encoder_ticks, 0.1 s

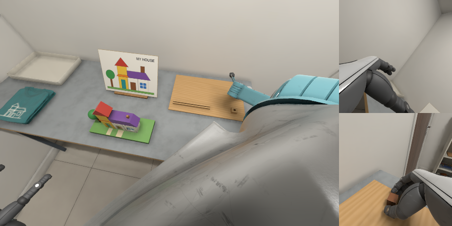R joints -21 48 9 83 -1 -67 150, 261 -701 33, 45 -35 -82, -61 -79 0, 34, tips 15 22 124, 21 71 125, 4 71 125. L joints -36 26 1 131 46 12 52, 366 232 277, 69 -73 -1, -71 -66 -25, 96, tips 15 12 123, 21 -106 124, 4 -106 125. Torso joints 380. Base. Head -38 58. Camera 99 -42 642, 42 -33 -85, -62 -79 0
1807,2596,2150,2994,2035,1291,3757,34,15,22,124,21,71,125,4,71,125,1636,2342,2062,3538,2570,2181,2641,96,15,12,123,21,-106,124,4,-106,125,380,0,0,2048,1615,2709

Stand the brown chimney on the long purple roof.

1806,2596,2151,2994,2035,1290,3757,28,15,26,124,21,66,125,4,66,125,1636,2342,2062,3538,2570,2181,2641,96,15,12,123,21,-106,124,4,-106,125,380,0,0,2048,1615,2709
